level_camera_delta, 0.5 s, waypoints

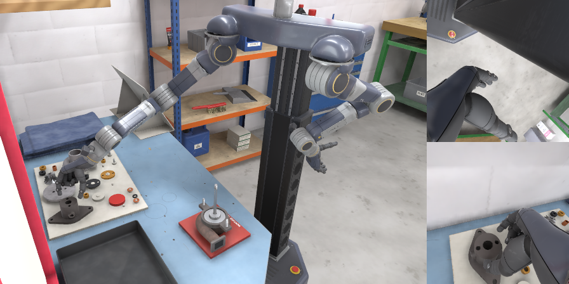R -472 771 946, -9 90 -43, -98 -2 17, 39, tips 15 10 125, 15 84 126, 6 43 73, -10 41 65, -22 39 59. L 488 739 1193, 90 14 42, 23 -96 -17, 96, tips 15 12 123, 21 -106 124, 4 -106 125, -13 -107 122, -28 -104 102. Base. Camera 869, 2 50 86, 100 -3 0

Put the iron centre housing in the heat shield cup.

R497518494500500500507t500495500i500504500m500500501r500500500l500500501 L500500500 B500500500
